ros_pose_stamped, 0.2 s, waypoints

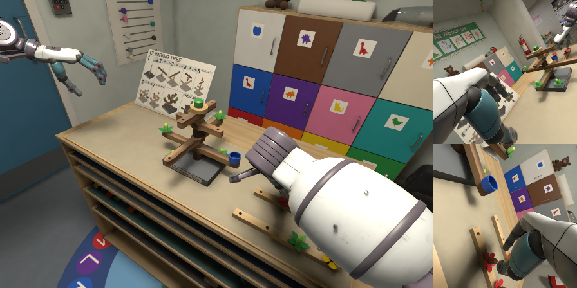R 778 -253 105, 19 -46 -87, 92 39 0, 13, tips 21 35 153, 23 82 155, 9 54 92. L 747 488 243, 30 -29 -91, -66 62 -42, 74, tips 22 -11 153, 34 -105 155, 9 -105 155. Base. Camera 277 -255 572, 73 34 -59, 46 -88 7
right_pose: {position: {x: 0.7777, y: -0.2529, z: 0.1049}, orientation: {x: 0.534, y: 0.805, z: -0.145, w: 0.215}}
right_gripper: {position: 0.0128}
right_thumb: {thumb_x: 0.0214, thumb_y: 0.0349, thumb_z: 0.1533}
right_index: {index_x: 0.0230, index_y: 0.0817, index_z: 0.1548}
right_middle: {middle_x: 0.0089, middle_y: 0.0545, middle_z: 0.0924}
left_pose: {position: {x: 0.7469, y: 0.4878, z: 0.2431}, orientation: {x: -0.388, y: 0.896, z: -0.197, w: 0.085}}
left_gripper: {position: 0.0737}
left_thumb: {thumb_x: 0.0215, thumb_y: -0.0109, thumb_z: 0.1531}
left_index: {index_x: 0.0338, index_y: -0.1046, index_z: 0.1545}
left_middle: {middle_x: 0.0088, middle_y: -0.1054, middle_z: 0.1546}
base: {forward: 0.0000, left: 0.0000, turn_left: 0.000}

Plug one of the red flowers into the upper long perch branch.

right_pose: {position: {x: 0.7806, y: -0.2607, z: 0.0869}, orientation: {x: 0.534, y: 0.805, z: -0.145, w: 0.214}}
right_gripper: {position: 0.0131}
right_thumb: {thumb_x: 0.0213, thumb_y: 0.0350, thumb_z: 0.1532}
right_index: {index_x: 0.0230, index_y: 0.0816, index_z: 0.1548}
right_middle: {middle_x: 0.0089, middle_y: 0.0545, middle_z: 0.0926}
left_pose: {position: {x: 0.7468, y: 0.4875, z: 0.2433}, orientation: {x: -0.388, y: 0.896, z: -0.197, w: 0.085}}
left_thumb: {thumb_x: 0.0214, thumb_y: -0.0112, thumb_z: 0.1531}
left_middle: {middle_x: 0.0086, middle_y: -0.1050, middle_z: 0.1547}
base: {forward: 0.0001, left: -0.0001, turn_left: 0.000}
